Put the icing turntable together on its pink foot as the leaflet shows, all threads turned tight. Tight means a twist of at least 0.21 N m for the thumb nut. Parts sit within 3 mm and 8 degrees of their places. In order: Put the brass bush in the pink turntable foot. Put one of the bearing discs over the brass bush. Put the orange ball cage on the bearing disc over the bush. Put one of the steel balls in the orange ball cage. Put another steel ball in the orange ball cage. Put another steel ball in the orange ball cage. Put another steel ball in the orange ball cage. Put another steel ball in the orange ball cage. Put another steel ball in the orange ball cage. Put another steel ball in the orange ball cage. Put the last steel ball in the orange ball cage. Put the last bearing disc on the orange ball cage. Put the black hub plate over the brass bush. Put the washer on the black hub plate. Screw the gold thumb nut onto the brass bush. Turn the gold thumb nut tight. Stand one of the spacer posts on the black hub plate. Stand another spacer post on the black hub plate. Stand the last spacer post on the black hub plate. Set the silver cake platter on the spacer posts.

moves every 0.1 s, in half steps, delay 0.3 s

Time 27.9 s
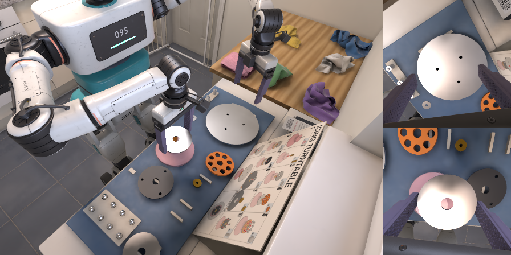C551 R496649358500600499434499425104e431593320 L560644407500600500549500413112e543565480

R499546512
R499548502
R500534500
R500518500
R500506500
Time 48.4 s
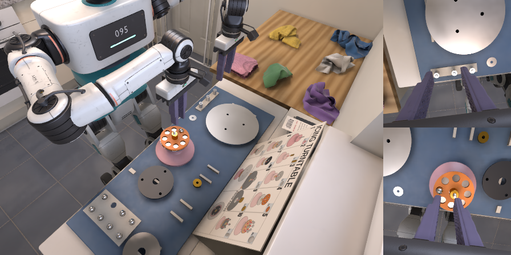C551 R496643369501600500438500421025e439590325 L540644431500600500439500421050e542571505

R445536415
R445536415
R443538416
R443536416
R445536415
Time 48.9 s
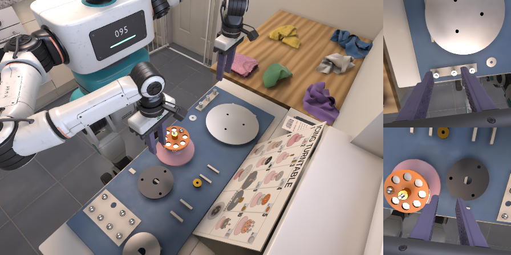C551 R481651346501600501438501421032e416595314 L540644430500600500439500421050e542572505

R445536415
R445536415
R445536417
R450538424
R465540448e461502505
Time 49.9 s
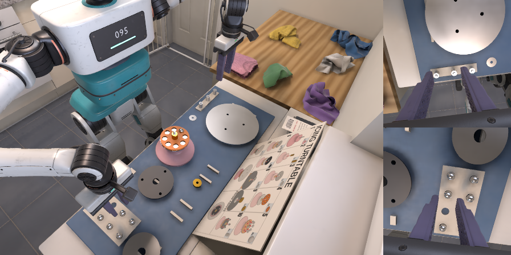C551 R455671308500600501438500421032e380603312 L540644430500600500439500421050e541572505

hold
hold
R502500501
hold
R500500503
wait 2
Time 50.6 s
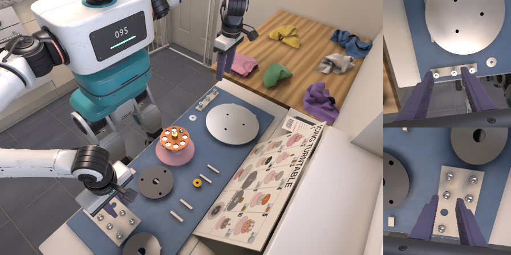C551 R455672308500600500438500421032e380603312 L540644430500600500439500421050e541572505

hold
R500522500
R501544498
R501550498
R500542500
R500526500
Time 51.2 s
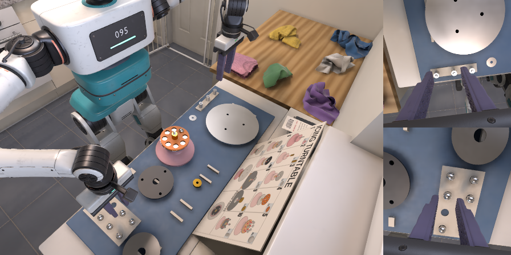C551 R455673308500600500438500421032e380603312 L540644430500600500439500421050e542572505

R500512500
hold
hold
hold
R500500500500500500483
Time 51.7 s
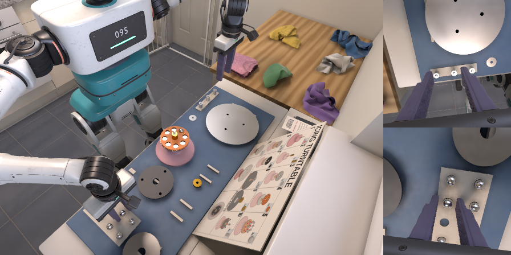C551 R456683308500600500438500421032e381606312 L540644430500600500439500421050e541572505

hold
hold
hold
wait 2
R500484500
R502458501
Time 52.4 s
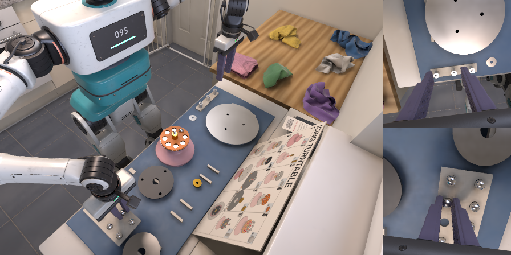C551 R455683308500600500438500421017e381606312 L540644430500600500439500421050e541572505

R509438515
R523430535
R536438558
R545458572
R549472578
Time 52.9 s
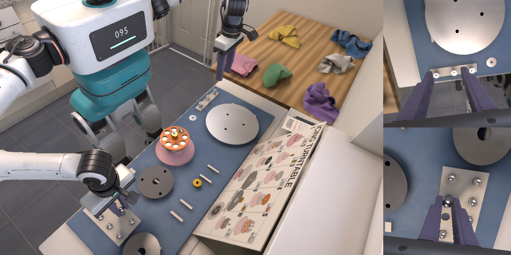C551 R456675309500600500438500421017e381604312 L540644430500600500439500421050e541572505

R551478582e570488498
R552478583
R552478583
R551478582
R551478582
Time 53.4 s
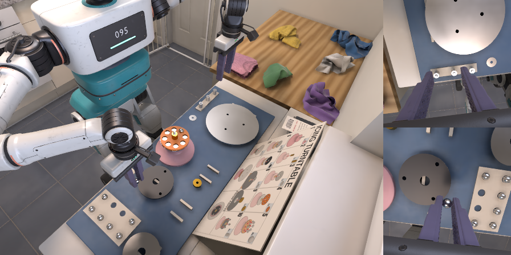C551 R468663328500600500438500421017e396601310 L540644430500600500439500421050e541572505

R552480580
R549482578
R538492565
R527508544
R515518524
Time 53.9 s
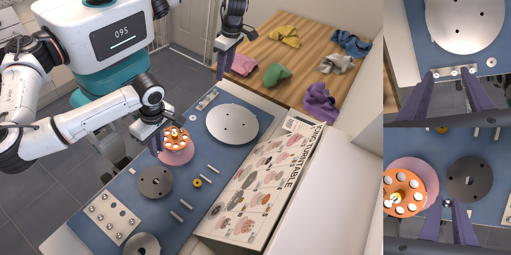C551 R482657351500600500438500421017e418599314 L540644430501600500439500421050e542572505

R505514509
R502506501
hold
hold
hold
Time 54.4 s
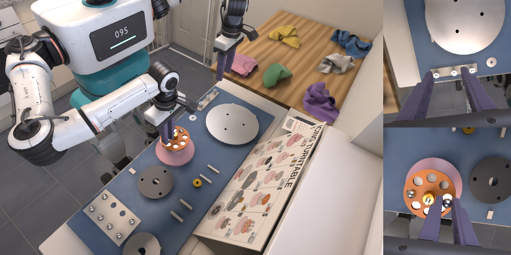C551 R489659361500600500438500421017e428600318 L540644430500600500439500421050e542572505

hold
R500516500
R498528499
R498524499
R501510498500500500507
hold
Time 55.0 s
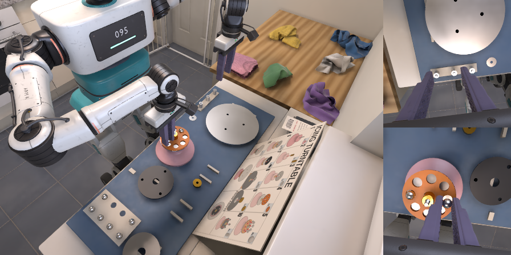C551 R489661361500600500438500421017e428600318 L540644430500600500439500421050e541572505

hold
R499500502
hold
R500500500
hold
hold
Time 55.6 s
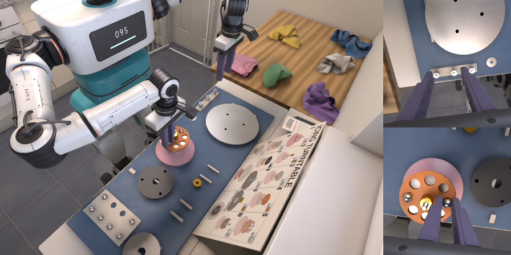C551 R489663361500600500438500421017e428602318 L540644430500600500439500421050e541572505

R500496500
R500470500
R495442496500502500508
R478444483500510500500
R457460464500520500500
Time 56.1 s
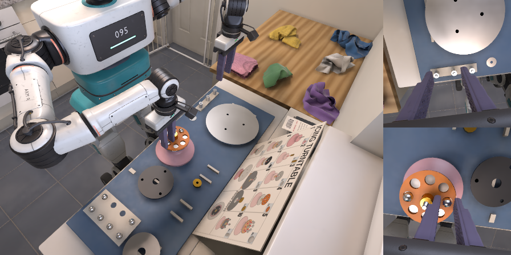C551 R489663361500600500438500421024e428602318 L540644430500600500439500421050e541572505

R437492447500528500500e421488472
R423516439500534500500e404504471
R420526436500536500500e397514476
R420528436499536502500
R419530435500536503500
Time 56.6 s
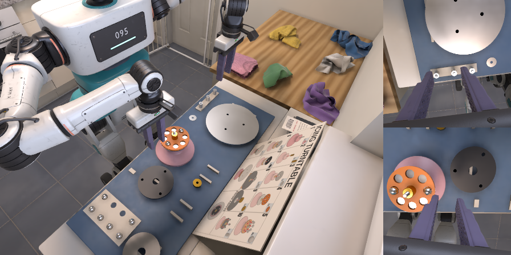C551 R478654352500600500426500433032e417596314 L540644430500600500439500421050e541572505

R420528434502536501500
R420528436500536500500
R420528436499536502500
R427528441499534502500
R435530447499532502500
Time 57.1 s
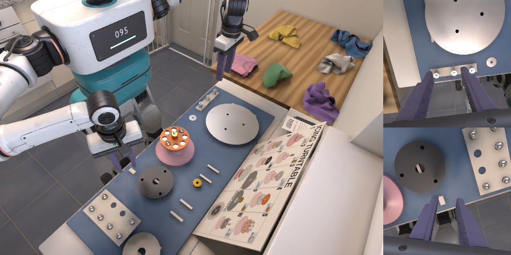C551 R456661334501600501408501462032e387600311 L540644430500600500439500421050e542572505

R455534463499522502500
R475534481
R490522493
R497506498500500500500
R500500500
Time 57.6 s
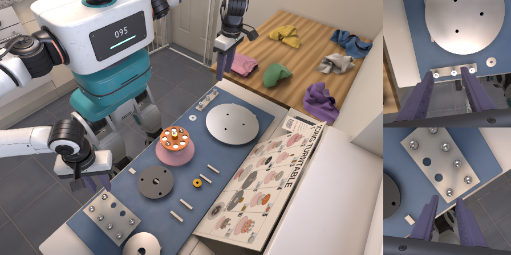C551 R440670321500600500401500488032e365601316 L540644430500600500439500421050e541572505

hold
R500504500
R500524500
R500542500
R501546498
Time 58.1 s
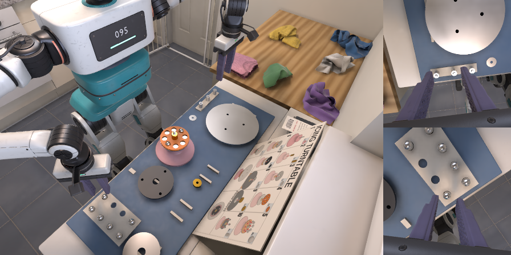C551 R439672321500600500401500488032e364602317 L540644430500600500439500421050e541572505

R500542500
R500528500
R500512500
hold
hold
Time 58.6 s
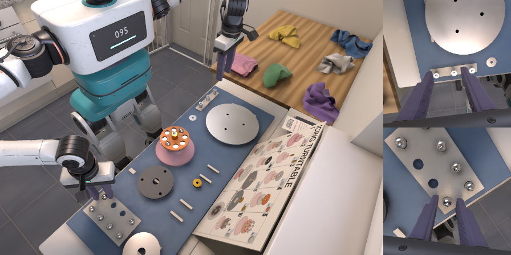C551 R439682321500600500401500487032e365604317 L540644430500600500439500421050e542572505

R500500500500500500483
hold
hold
hold
R500496500
R502470501
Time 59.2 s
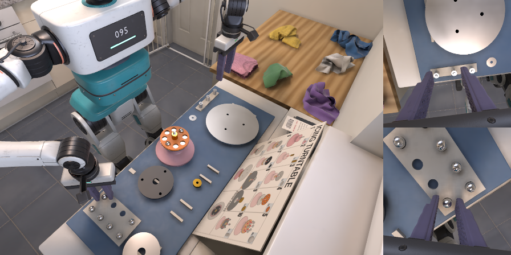C551 R439683321500600500401500487020e365605317 L540644430500600500439500421050e542572505

R506444505
R524430518e526480489
R544428534
R563442546
R573460553
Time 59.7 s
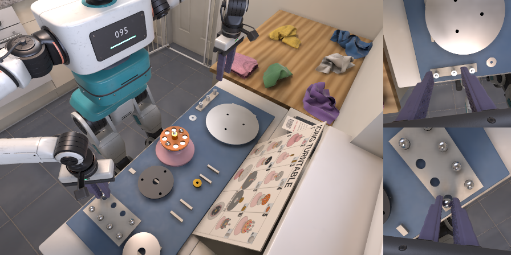C551 R439676321500600500401500488017e365603316 L540644430500600500439500421050e542572505

R576468558
R579470558
R578472560e602488495
R579470558e602482502
R578470560
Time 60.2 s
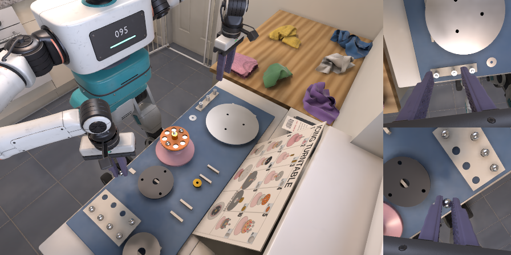C551 R456662334500600500401500488017e385601311 L540644430500600500439500421050e542572505

R578470560
R579470558
R577470557
R577470557
R576472558
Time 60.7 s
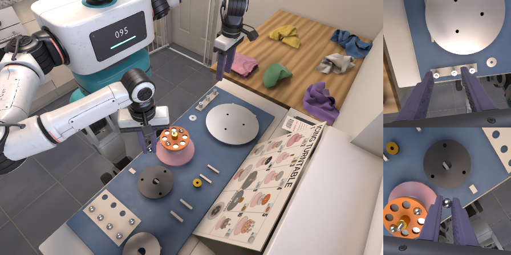C551 R478654350499600500401499488017e414597313 L540644430501600500439500421050e541572505

R570484554
R559502545
R538528526
R517546511
R503550502
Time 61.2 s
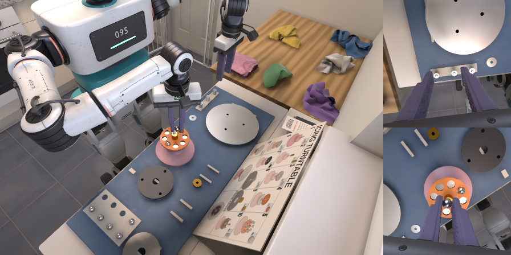C551 R498647365499600500401499488017e438593324 L540644430501600500439500421050e541572505

R502544501
R500530500
R500514500
hold
hold
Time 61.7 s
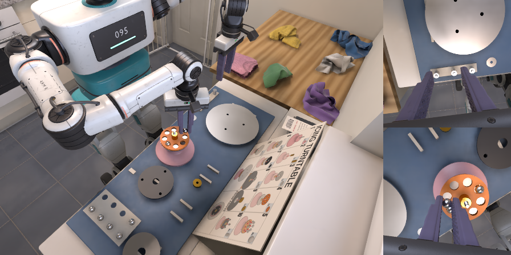C551 R503657369500600500401500488017e442598327 L540644430500600500439500421050e541572505

hold
R498514499
R498528499
R500524500
R501510498500500500507
R500502500
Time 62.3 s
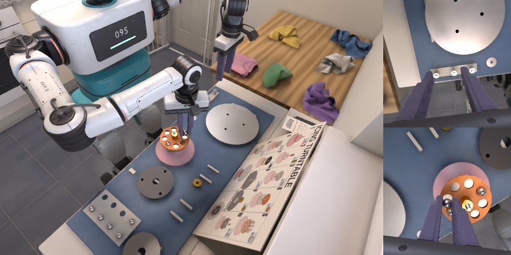C551 R503660369500600500401500487017e442599327 L540644430500600500439500421050e541572505

hold
hold
hold
hold
R500496500
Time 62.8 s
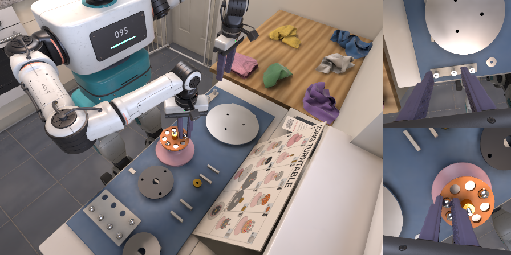C551 R503663369500600500401500487017e442601326 L540644430500600500439500421050e541572505

R500470500
R500440500
R498418496
R493414487500500500508
R476448456
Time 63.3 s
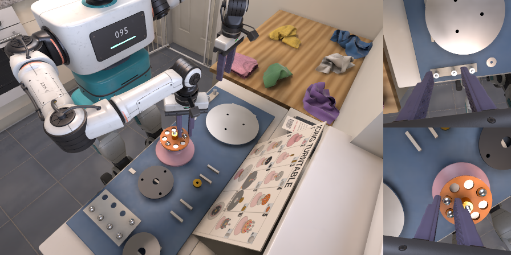C551 R503659369500600500401500488024e442599326 L540644430500600500439500421050e541572505

R458492427
R450520414
R450530414
R449532415
R449532415e422512470
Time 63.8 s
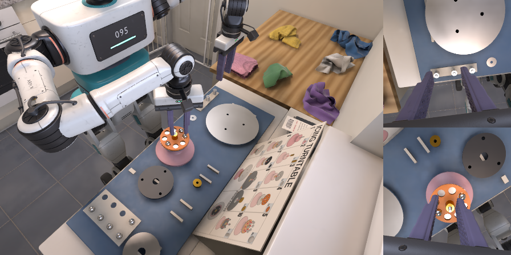C551 R497646358501600500401501488032e435593322 L540644430500600500439500421050e541572505

R450532414
R450530414
R452532415
R452532415
R450530414
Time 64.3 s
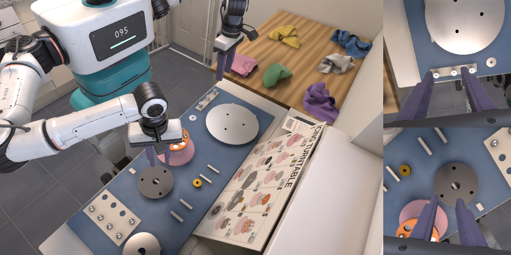C551 R483655334500600500401500487032e414597313 L540644430500600500439500421050e541572505

R449530415
R452532418
R456536426
R469538448
R484536472
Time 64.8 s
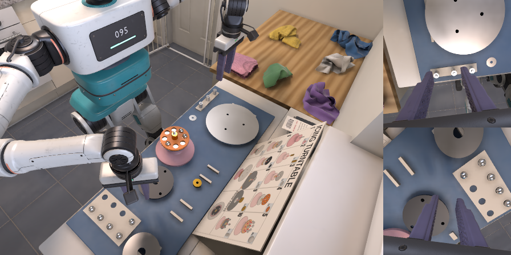C551 R469664311500600501401500487032e396601310 L540644430500600500439500421050e541572505

R496522489
R500508497
hold
hold
R500522500
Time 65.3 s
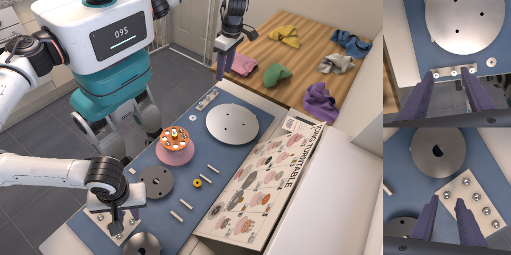C551 R464672301500600500401500487032e389604311 L540644430500600500439500421050e541572505

R500544500
R500550500
R500540500
R500526500
R500512500
R500504500
